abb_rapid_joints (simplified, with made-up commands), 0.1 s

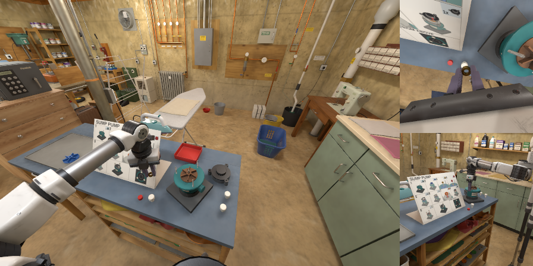R joints -86 97 83 113 80 93 -36, 634 213 149, 0 -1 -100, 14 -99 1, 20. Torso joints 669. Base. Camera 258 -1 628, 82 -1 -57, -1 -100 0
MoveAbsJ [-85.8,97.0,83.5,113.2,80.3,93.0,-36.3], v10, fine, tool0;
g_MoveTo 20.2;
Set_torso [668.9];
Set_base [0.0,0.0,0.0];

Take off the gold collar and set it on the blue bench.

MoveAbsJ [-88.8,94.7,86.5,110.3,84.1,91.8,-27.0], v300, fine, tool0;
g_MoveTo 10.4;
Set_base [0.1,-0.1,0.0];
